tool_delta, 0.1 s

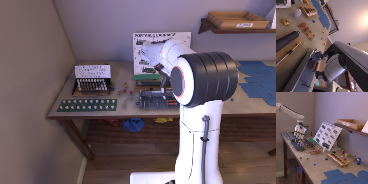R 201 551 513, 4 93 -36, 100 -5 -1, 40, tips 21 24 176, 21 109 178, 9 62 104, -14 57 93, -31 56 83. Base. Camera 628, 0 71 71, 100 0 0

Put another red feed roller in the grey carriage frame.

R501500501500500500500t500500500i500499500m500500501r500500500l501500501
